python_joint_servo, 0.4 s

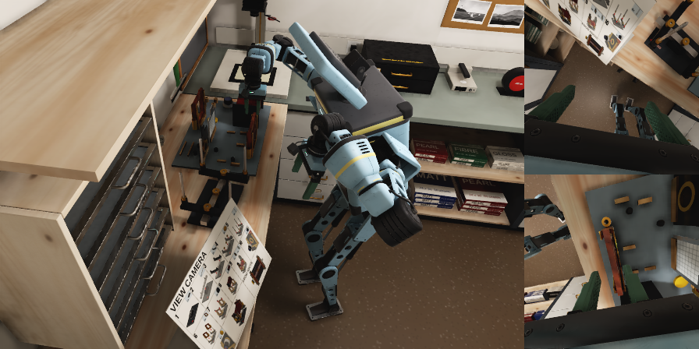R joints 125 68 -92 128 105 -97 -11, 354 -298 226, 0 2 -100, 95 -32 0, 36. L joints 143 68 -83 132 115 -104 67, 317 289 353, 26 0 -97, 0 -100 0, 110. Torso joints 478. Base. Camera 637 1103 1175, -17 -71 -68, -98 20 3
right.servo_j([2.180, 1.192, -1.606, 2.227, 1.834, -1.692, -0.191])
right.gripper.move(0.036)
left.servo_j([2.501, 1.195, -1.444, 2.306, 2.007, -1.821, 1.175])
left.gripper.move(0.110)
torso.move(0.478)
base.move(0.000, 0.000, 0.000)

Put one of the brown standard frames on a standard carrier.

right.servo_j([2.108, 1.244, -1.642, 2.257, 1.744, -1.651, -0.212])
left.servo_j([2.493, 1.197, -1.451, 2.309, 2.001, -1.816, 1.174])
torso.move(0.480)
